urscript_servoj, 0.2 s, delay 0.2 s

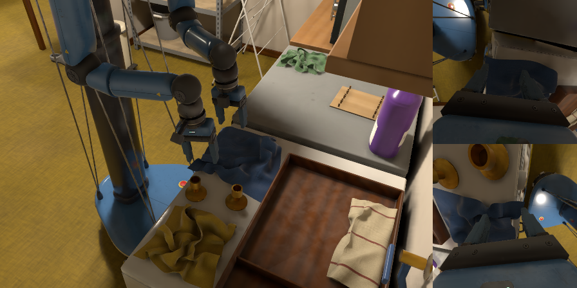R joints -4 -12 112 0 -90 -98, 396 -195 893, 17 1 -98, -96 -21 -17, 68. L joints -38 1 99 -6 -92 -53, 402 -6 893, 17 0 -99, 99 0 17, 68. Torso joints 795. Base. Camera 770 -835 1610, -34 66 -67, 89 46 0
servoj([-0.0700, -0.2144, 1.9524, -0.0053, -1.5644, -1.7150]) # right
rq_move(71) # right
servoj([-0.6635, 0.0119, 1.7260, -0.1047, -1.6048, -0.9168]) # left
rq_move(71) # left
set_torso([0.795])
set_base([0.000, 0.000, 0.0000])

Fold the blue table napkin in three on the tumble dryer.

servoj([-0.0698, -0.2827, 1.9937, -0.0075, -1.4583, -1.6690]) # right
rq_move(93) # right
servoj([-0.7155, -0.0449, 1.7723, -0.1667, -1.5376, -0.8644]) # left
rq_move(92) # left
